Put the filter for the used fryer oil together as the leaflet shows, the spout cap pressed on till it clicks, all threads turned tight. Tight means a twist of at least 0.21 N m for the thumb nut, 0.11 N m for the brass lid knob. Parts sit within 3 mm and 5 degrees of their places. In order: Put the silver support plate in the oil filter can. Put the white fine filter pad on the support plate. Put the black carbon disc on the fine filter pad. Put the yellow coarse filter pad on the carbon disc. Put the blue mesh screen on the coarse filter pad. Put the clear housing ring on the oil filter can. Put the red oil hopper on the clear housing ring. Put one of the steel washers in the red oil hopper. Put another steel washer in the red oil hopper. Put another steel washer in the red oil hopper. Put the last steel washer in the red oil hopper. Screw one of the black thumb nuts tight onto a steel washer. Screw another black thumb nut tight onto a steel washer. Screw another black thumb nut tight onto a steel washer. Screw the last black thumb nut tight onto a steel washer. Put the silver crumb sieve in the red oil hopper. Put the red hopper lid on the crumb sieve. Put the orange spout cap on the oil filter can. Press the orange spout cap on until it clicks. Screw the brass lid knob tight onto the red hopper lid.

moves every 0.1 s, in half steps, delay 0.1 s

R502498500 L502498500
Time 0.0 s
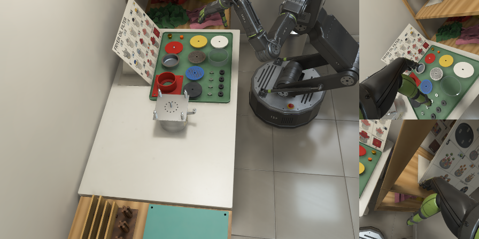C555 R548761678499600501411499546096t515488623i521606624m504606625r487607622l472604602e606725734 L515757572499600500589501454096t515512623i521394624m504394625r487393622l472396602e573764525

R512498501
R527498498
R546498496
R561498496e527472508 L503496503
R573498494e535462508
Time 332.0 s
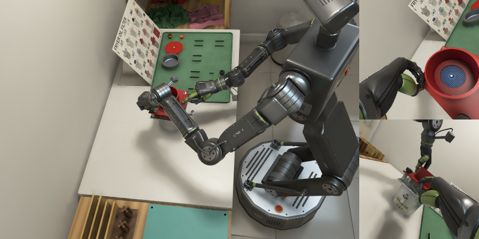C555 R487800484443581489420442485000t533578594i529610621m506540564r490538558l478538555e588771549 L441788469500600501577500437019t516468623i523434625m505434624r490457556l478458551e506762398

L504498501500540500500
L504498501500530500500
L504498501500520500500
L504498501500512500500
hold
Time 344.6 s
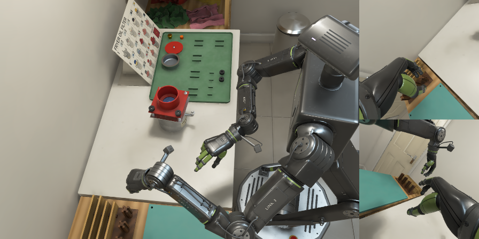C555 R500784395451582470430443457081t520501626i524607624m506587625r490539564l478539557e551769497 L443771370500600500593500464029t515475624i524431625m506431626r490460566l478461559e524755325

Rr500501502l500500502
hold
hold
R506498518500504498500t500504501i500496501m500498500
R508500537503508497500t500518502i500484502m500488500
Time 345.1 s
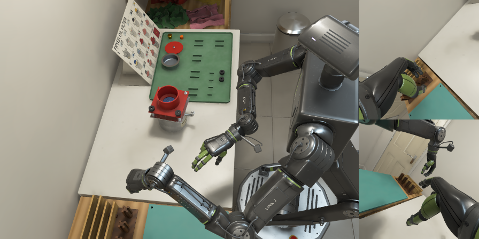C555 R500784395451582470430443457096t515488623i524607624m506606626r490540566l478539559e551769497 L443771370500600500593500464029t515475624i524431625m506431626r490460566l478461559e524755325

R511504560503512495500i500484501
R515506577504516493500t500514500i500488500m500489499e522498548
R517508596504522491500t500511500i500490500m500489500e527494560
R517510611505524489500t499512500i500488500m500488500e538492566
R519512621505526487500t500508500i500488500m500488500e547490572
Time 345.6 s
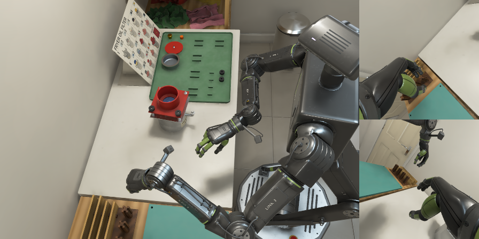C555 R502786413453585479422448466067t515507624i524588625m506591625r490540566l478539560e557769508 L443771370500600500593500464029t515475624i524431625m506431626r490460566l478461559e524756325

R520512626505528487500i500495500m500489500e551484573
R522514626506528485500t500503500i500497500m500495500e553480572
R521512624504526484500t500500499m500499500e557474571
R520512626503528486500t500507499i500495499m500498499r500500498l501501499e562468570
R518512625503528486500t500502500i500498500m500498500r500500499l501500500e565462564
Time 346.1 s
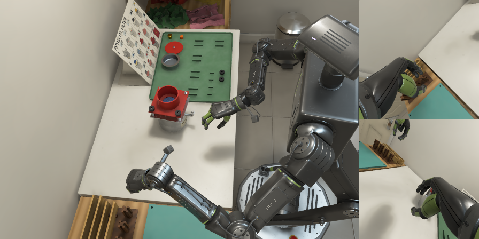C555 R508790447461592493409460485046t515517624i524577626m506578625r490540566l478539560e571764529 L443771370500600500593500464029t515475624i524431625m506431626r490460566l478461559e524756325

R518514625501528486500t500506500i500497500m500495500r500500498l500501499e568456561
R520514626501528486500t500498500i500502500m500500501r500500501l500500501e569450557
R520512626499528485500i500502500m500501500
R519512623499526485500
R518512625499526485500
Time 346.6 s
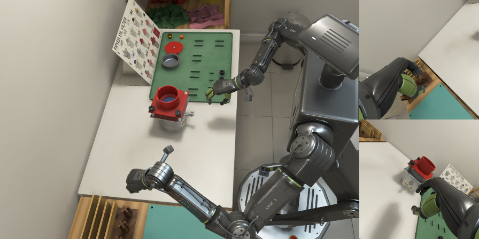C555 R513794482473596502404473510041t515519624i524575625m506576625r490540566l479539560e591751545 L443771370500600500593500464029t515475624i524431625m506431626r490460566l478461559e524755325

R518512625497528487500
R518514627497528487500
R518516625497526487500
R519522623495526487500
R518534619495528487500
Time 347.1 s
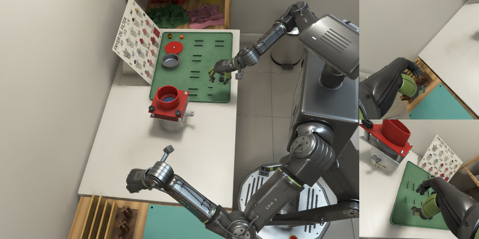C555 R518799517487599504407486535043t515518624i524576625m506576625r490540566l479539560e608738552 L443771370500600500593500464029t515475624i524431625m506431626r490460566l478461559e524755325

R514552600496526489500e508492502
R511568576496524491500e492504500
R508566547496518493500e484518496
R503554521497514493500
R503534507499508496500
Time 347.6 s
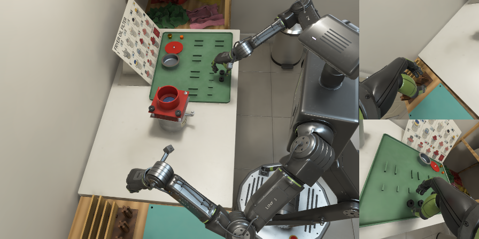C555 R521814541498600501417498555043t515518624i524576625m506576625r490540566l479539560e610736552 L443771370500600500593500464029t515475624i524431625m506431626r490460566l478461559e524756325

R502514500
R502502499
R502500499500502500500
R500500498
hold
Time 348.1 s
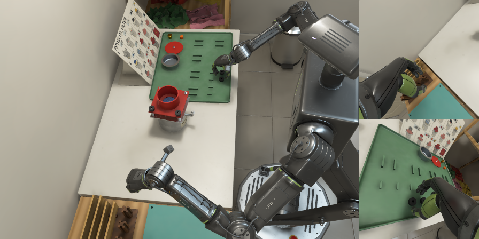C555 R522819542500600500419500559043t515518624i524576625m506576625r490540566l479539560e609739552 L443771370500600500593500464029t515475624i524431625m506431626r490460566l478461559e524755325

hold
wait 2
R502498499
R503498497
hold
hold
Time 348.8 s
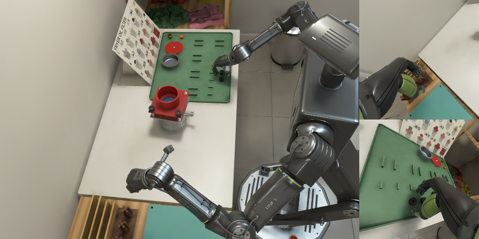C555 R521819542500600500419500559043t515518624i524576625m506576625r490540566l479539560e608739552 L443771370500600500593500464029t515475624i524431625m506431626r490460566l478461559e524755325

R500498498
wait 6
R502508500
R504518501
R504522501
R504522501
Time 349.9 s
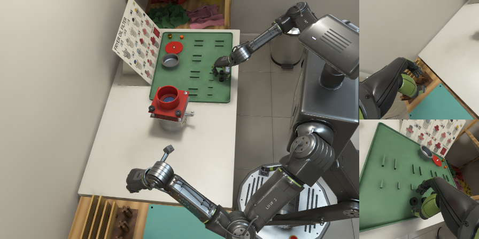C555 R521821542500600500419500559043t515518624i524576625m506576625r490540566l479539560e608740551 L443771370500600500593500464029t515475624i524431625m506431626r490460566l478461559e524755325

R502520500
R502516500
hold
hold
R500498500 L502498499
